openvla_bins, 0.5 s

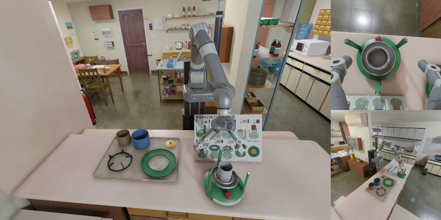R 274 200 774, -2 100 4, -99 -2 11, 135, tips 0 -81 177, 30 124 157, 0 77 179, -30 125 157. Base. Camera 1761, -7 -86 -51

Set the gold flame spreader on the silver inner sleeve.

83 119 165 126 120 122 168 128 136 128 128 128 128 128 111 129 128 128 128 128 128 128
